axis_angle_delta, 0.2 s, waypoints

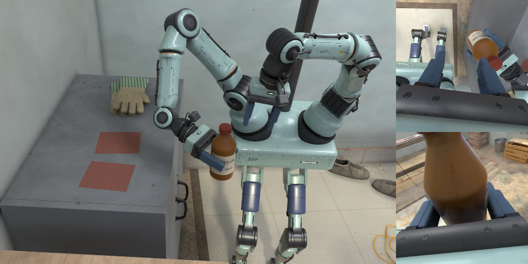R 262 -233 967, 49 84 -24, 86 -50 1, 73. L 279 -160 1113, -4 -13 -99, -4 -99 14, 56. Camera 1132 -310 1698, -81 -1 -59, -4 100 4

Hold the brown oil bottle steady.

right position: -1.6 3.2 -3.3; rotation: 0.01 0.00 1.00 7.7; gripper: 6.5
left position: -2.5 -2.0 -1.4; rotation: 0.19 -0.14 -0.97 27.0
